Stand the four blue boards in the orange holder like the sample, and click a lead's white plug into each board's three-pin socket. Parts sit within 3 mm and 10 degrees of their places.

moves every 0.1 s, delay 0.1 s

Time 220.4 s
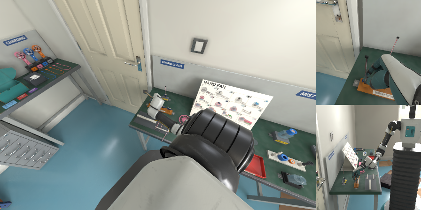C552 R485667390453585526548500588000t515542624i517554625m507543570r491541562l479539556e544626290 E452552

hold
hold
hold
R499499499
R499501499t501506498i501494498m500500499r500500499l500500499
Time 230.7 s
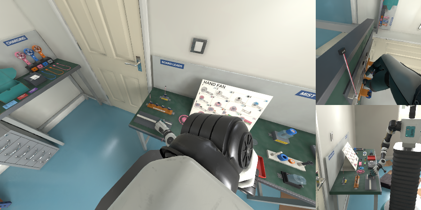C552 R509677347523553582406490533002t515534625i515560626m507543574r490540566l479539560e576615260 E452552

R500503500
R499502500
R498501500
R498500500
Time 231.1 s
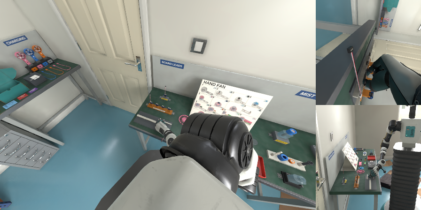C552 R508680344524553582406490534002t515534625i515560626m507543574r490540566l479539560e574615257 E452552

hold
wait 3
Rt501507500i501493500
hold
Rt500507499i501492499
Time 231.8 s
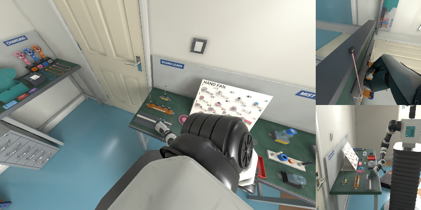C552 R509679347522553582406490532000t515537625i516557627m507543574r490540566l479539560e576615261 E452552

hold
Rm500500499r500500499l500500499
Rm500500498r500500498
Rt501503499l500500498
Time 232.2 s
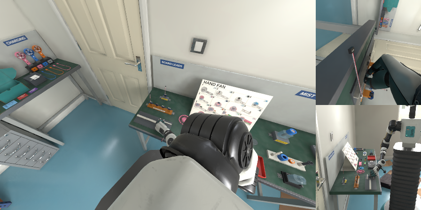C552 R509679347522553582406490532000t515539625i516554626m507543574r490540565l478539559e576615261 E452552

Rm500500498
hold
hold
hold
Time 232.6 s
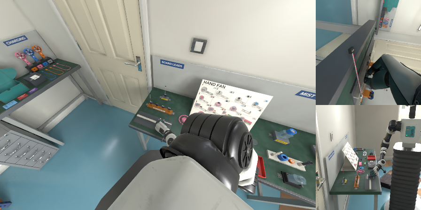C552 R509679347522553582406490532000t515539625i516554626m507543572r490540564l478539558e576615261 E452552

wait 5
R499498500t501505498i501494498m500500499r500501499l501501499
R499496500m500500498r500501498
R499495500r500501498l500501498
R499494500r500500498
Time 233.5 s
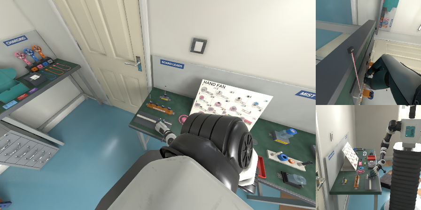C552 R509679347522553582406490532000t515539624i516553626m507543570r490541563l479540557e576615261 E452552

R499495500m500501499l500500499
R498495500
hold
hold
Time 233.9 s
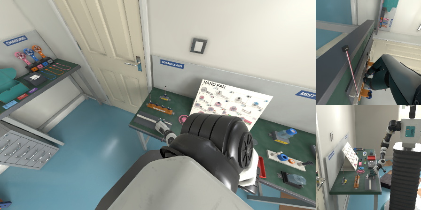C552 R509677347522553582406490532000t515539624i516553626m507544569r490541561l478540555e577614260 E452552

hold
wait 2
R498495504497500501500
R497490508493501504500
R495484513489502507500
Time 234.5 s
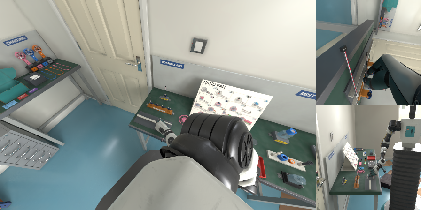C552 R508676348522555580406490532000t515539624i516553626m507544569r490541561l478540555e577614261 E452552

R494480517487503509500
R494479518487502509500
R494481518486501508500
R494482519485500508500
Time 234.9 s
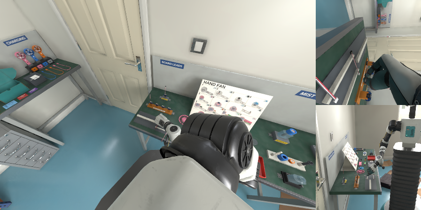C552 R507670353517569570408486537000t515539624i516553626m507544569r490541561l478540555e578613265 E452552

R493482521484499508500
R493483522483497506500
R492484522482495505500
R492486522482494505500
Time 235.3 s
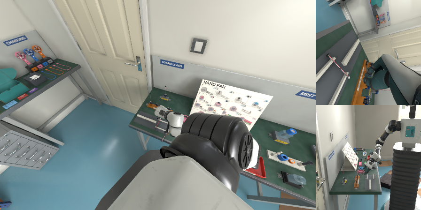C552 R505664361508584554409484538000t515539624i516553626m507544569r490541561l478540555e584607281 E452552

R493488522482495505500
R493489521483496505500
R494491520484497504500
R494492520485497505500
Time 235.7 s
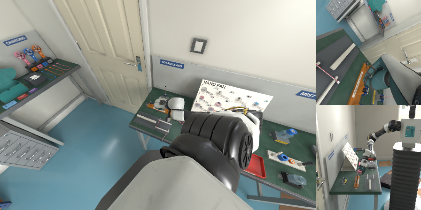C552 R501661366499595531407487536000t515539624i516553626m507544569r490541561l478540555e586591301 E452552

R495494518486498505500
R496495516487500506500
R497497515487501506500
R496497516486501507500
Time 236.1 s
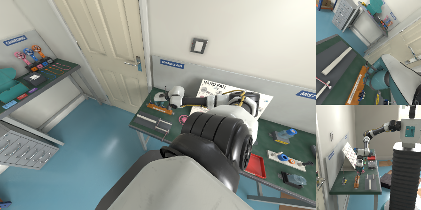C552 R499659373491599512407487535000t515539624i516553626m507544569r490541561l478540555e583582313 E452552

R496498516486501508500
R495498516485501509500
R495500514485502510500
R494501512487502509500
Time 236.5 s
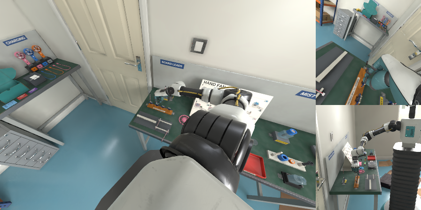C552 R498659379481598494409485539000t515539624i516553626m507544569r490541561l478540555e577585318 E452552

R496503509490502507500
R497503505494501504500
R499503501
R499501499
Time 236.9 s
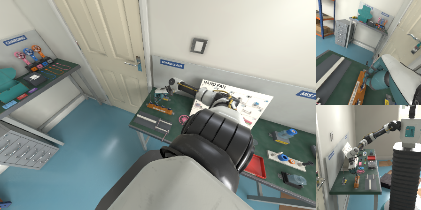C552 R496660383470593480412481544000t515539624i516553626m507544569r490541561l478540555e570593319 E452552

hold
hold
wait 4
R500498498
hold
